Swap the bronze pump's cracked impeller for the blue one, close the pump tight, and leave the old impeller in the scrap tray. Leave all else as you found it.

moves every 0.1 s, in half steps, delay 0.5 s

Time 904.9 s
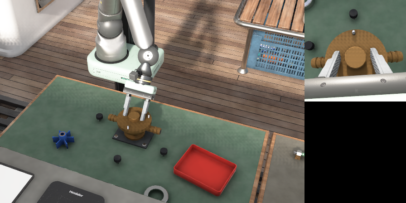C541 R484748506478579442407500536058e466638598

R500500500500500500460
R500500500500500500490
R500486500500500500490
R500462500500500500490
R516438500500496500500
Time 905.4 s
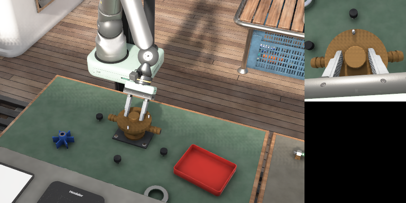C541 R484748506478579442407500536041e466639597

R544424505500490500500
R571438510497488501500
R595470513497488501500
R609500513500486500500
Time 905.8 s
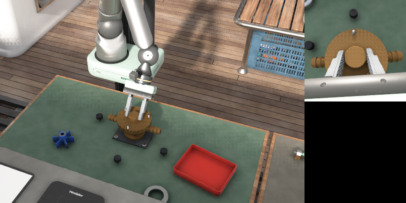C541 R483746506478579443407500536042e466638598

R611514514500486500500e543516479
R602530513498486499500
R590552513498486499500
R571574510500486500500
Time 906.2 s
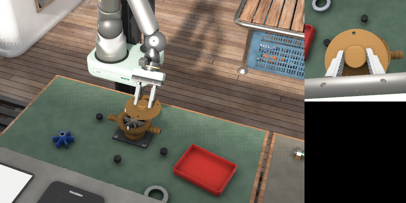C541 R495733508481578441404500530042e464635604

R553588509500486500500
R532592505500486500500
R517586503500486500500
R505566503500490500500
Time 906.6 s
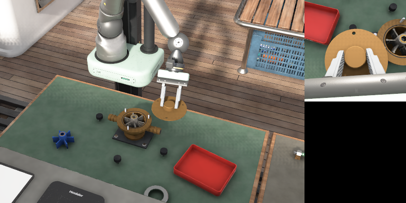C541 R518739510488578439402500519042e473639600

R499544502
R497522501500498500500
hold
hold
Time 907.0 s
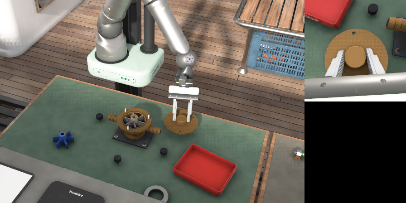C541 R529759512494579438400500509042e484647591

hold
R500500500500500500514
hold
R499502502
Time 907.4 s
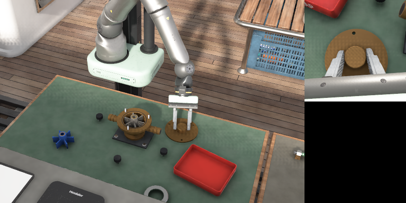C541 R530767512497579438400500505042e488652587

hold
R500496500
R498474499500502500500
R494450499498504499487
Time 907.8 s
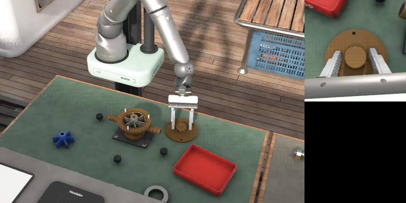C541 R530767512497579438400500505056e488651587

R473428498498508499500
R450418493499514502500
R424430491497516501500
R407450488497516501500
R396456486497518501500
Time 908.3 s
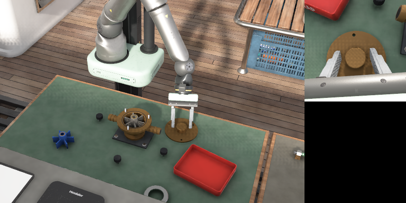C541 R529763512496579438400500506056e487650588

R393460487499516502500
R393466487499516502500
R398480487497516501500
R424514491497516501500
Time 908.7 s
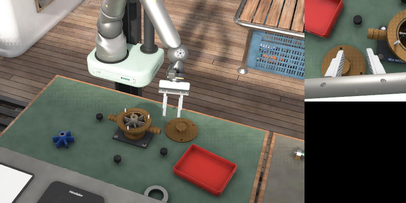C541 R516748510490577437401500516043e477642595

R454546495499514502500
R480550497499508502500
R494534499
R500518500
